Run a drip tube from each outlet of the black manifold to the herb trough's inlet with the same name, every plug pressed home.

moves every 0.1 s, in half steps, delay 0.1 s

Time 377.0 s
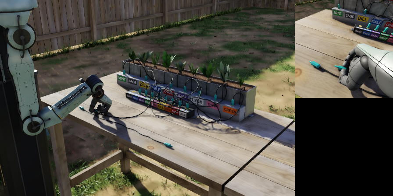C522 R424683665457589517567519572000t523541628i525567631m508552583r486549574e361662594

R510464507501494496500t501510496i502489494m500500496r500501497
R526454517504484489500m500500496r500501497
R547448530507472477500r500501497
R566448542511462466500m500501498r500501497
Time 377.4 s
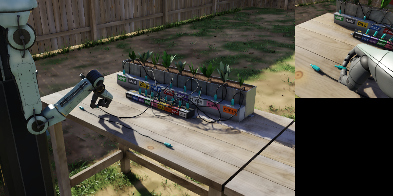C522 R427675666460590516563515576000t522541628i526567631m508552578r486550570e367662597

R578450550513456460500t502511495r500501498
R583452554514456456500t502513494i502487492m500502499r500501499
R585454555513458452500t502515493i502485491
R585456555513458452500t503517491i501483488r500501500
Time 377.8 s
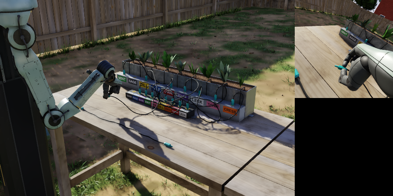C522 R445665677483597515536492593000t522541629i528567631m508553576r486551567e384659606

R585458555513460452500t504519489i499481487
R586460553513464447500t504521488i503479486
R586464553513466447500
R586464553513466447500t503521488
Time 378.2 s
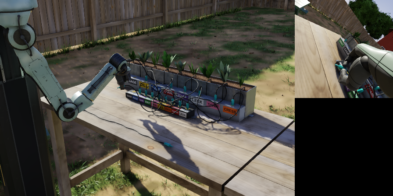C522 R465655690515596523500476597000t523541629i525566631m508554576r486552567e399654614

R588464553511470445500
R588466553512472443500
R588470553510474442500
R589470551509476440500
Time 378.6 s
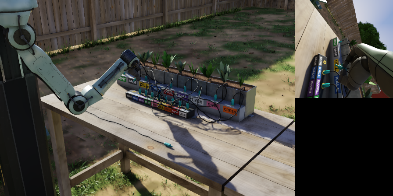C522 R486646703544581538466476591000t523541629i525566631m508554576r486552567e410648620

R583476550509480444500
R576488545507484452500
R564502537505490466500
R549514530504496482500
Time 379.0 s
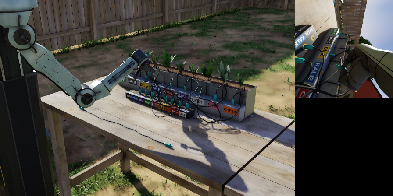C522 R506640714565556551444490582000t523541629i525566631m508554576r486552567e419641625

R531518521502498492500
R517516512
R509512505
hold
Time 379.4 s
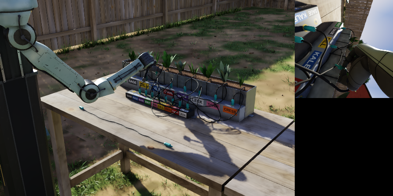C522 R514643720568549554441493580000t523541629i525566631m508554576r486552567e423637627

hold
hold
hold
hold
R501502498
